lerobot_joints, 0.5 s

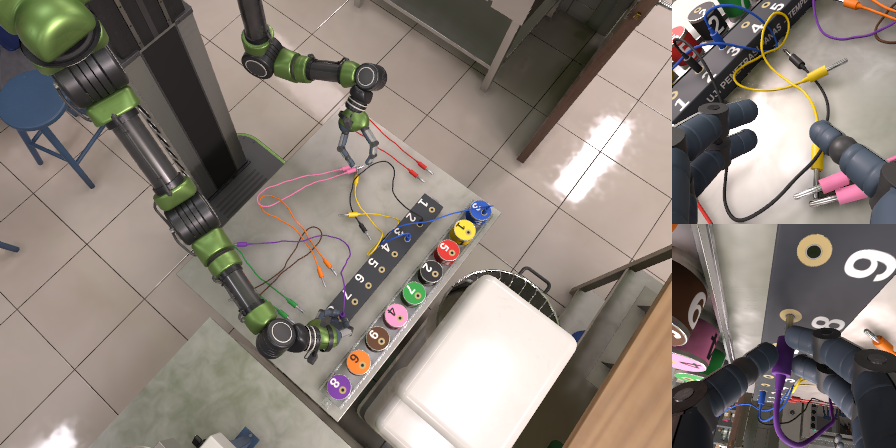R joints 13 40 47 57 -62 145, 747 -208 84, 0 59 -81, -95 -25 -18, 6, tips 0 -13 146, 12 10 147, -12 12 147. L joints 20 -7 114 52 -113 7, 494 177 109, 68 -51 -53, -73 -56 -39, 36, tips 0 27 145, 12 -26 146, -12 -26 147. Torso joints 623. Base. Camera 855 -362 1369, -21 26 -94, 76 65 1
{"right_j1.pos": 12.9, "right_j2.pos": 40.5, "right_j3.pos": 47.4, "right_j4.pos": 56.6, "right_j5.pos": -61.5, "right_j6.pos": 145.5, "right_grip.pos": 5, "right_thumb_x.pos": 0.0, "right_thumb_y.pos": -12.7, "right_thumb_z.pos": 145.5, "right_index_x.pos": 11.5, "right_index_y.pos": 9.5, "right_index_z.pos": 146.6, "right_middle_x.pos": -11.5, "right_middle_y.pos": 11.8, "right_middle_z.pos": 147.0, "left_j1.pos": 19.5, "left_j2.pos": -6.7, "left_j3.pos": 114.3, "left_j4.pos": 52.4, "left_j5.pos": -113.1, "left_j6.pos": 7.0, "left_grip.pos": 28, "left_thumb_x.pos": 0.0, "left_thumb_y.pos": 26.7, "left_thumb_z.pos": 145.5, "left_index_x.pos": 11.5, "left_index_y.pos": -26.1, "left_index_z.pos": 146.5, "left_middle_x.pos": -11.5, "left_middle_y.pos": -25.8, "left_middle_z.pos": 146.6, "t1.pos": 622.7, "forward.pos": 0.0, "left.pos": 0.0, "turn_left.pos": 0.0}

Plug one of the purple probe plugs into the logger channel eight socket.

{"right_j1.pos": 13.1, "right_j2.pos": 40.8, "right_j3.pos": 46.7, "right_j4.pos": 56.8, "right_j5.pos": -61.5, "right_j6.pos": 144.9, "right_grip.pos": 0, "right_thumb_x.pos": 0.0, "right_thumb_y.pos": 8.8, "right_thumb_z.pos": 134.2, "right_index_x.pos": 11.5, "right_index_y.pos": -8.2, "right_index_z.pos": 138.6, "right_middle_x.pos": -11.5, "right_middle_y.pos": -7.0, "right_middle_z.pos": 138.7, "left_j1.pos": 19.5, "left_j2.pos": -6.7, "left_j3.pos": 114.3, "left_j4.pos": 52.4, "left_j5.pos": -113.1, "left_j6.pos": 7.0, "left_grip.pos": 28, "left_thumb_x.pos": 0.0, "left_thumb_y.pos": 26.9, "left_thumb_z.pos": 145.5, "left_index_x.pos": 11.5, "left_index_y.pos": -25.5, "left_index_z.pos": 146.4, "left_middle_x.pos": -11.5, "left_middle_y.pos": -25.6, "left_middle_z.pos": 147.0, "t1.pos": 622.7, "forward.pos": 0.0, "left.pos": 0.0, "turn_left.pos": 0.0}
